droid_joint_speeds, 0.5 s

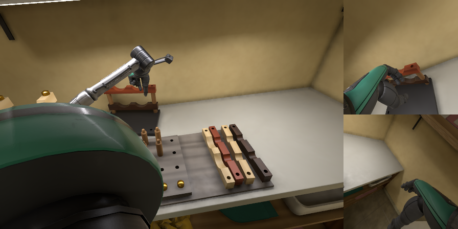R joints 84 35 -51 115 58 -111 61, 464 -93 333, 0 0 -100, 100 0 0, 96, tips 15 -12 123, 21 106 124, 4 106 125, -13 107 122, -28 104 102. L joints -32 68 52 100 31 -89 65, 340 703 195, 2 16 -99, -18 -97 -16, 32, tips 15 -24 125, 24 -71 126, 6 -70 125, -10 -40 65, -22 -39 58. Torso joints 297. Base. Head 56 33. Camera 83 73 520, 44 69 -57, 82 -57 -6

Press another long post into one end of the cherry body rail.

[0.00, 0.00, 0.00, 0.00, 0.00, 0.00, 0.00, 0.00, 0.000, 0.000, 0.000, 0.000, 0.000, 0.000, 0.000, 0.000, 0.000, 0.000, 0.000, 0.000, 0.000, 0.000, 0.000, -0.10, -0.14, -0.25, 0.73, -0.22, -0.58, 0.77, 0.66, 0.000, 0.000, 0.000, 0.000, 0.000, 0.000, 0.000, 0.000, 0.000, 0.000, 0.000, 0.002, 0.000, 0.000, 0.000, 0.000, 0.000, 0.000, 0.000, 0.00, 0.00]
